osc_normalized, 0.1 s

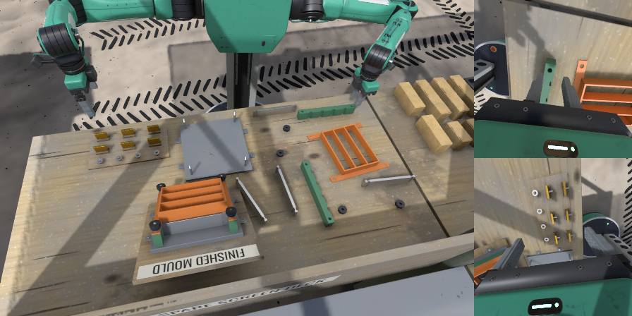R 538 -495 278, 0 0 -100, -98 -18 0, 110. L 352 450 88, 0 0 -100, 98 18 0, 33. Base. Camera 1188 -58 953, -54 2 -84, 1 100 1

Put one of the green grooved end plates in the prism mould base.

[0.000, 0.000, 0.000, 0.000, 0.000, 0.000, -1.00, 0.011, -0.120, -0.024, 0.000, 0.000, 0.000, 0.40, 0.000, 0.000, 0.000]
